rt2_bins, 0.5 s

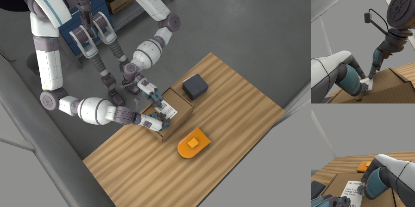R 755 -90 121, 3 72 -70, 100 -1 3, 4, tips 24 41 153, 24 75 155, 9 55 93. L 670 -67 131, 74 -6 -67, -67 -19 -72, 5, tips 20 -39 154, 24 -76 155, 8 -54 93. Base. Camera 1055 -359 1287, -32 23 -92, 68 73 -5

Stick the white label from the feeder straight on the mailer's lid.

0 128 128 129 128 128 128 225 125 127 128 128 127 127 128 128 128 128 120 128 128 128 128 213 130 126 128 128 128 128 128 128 128 128 128 128
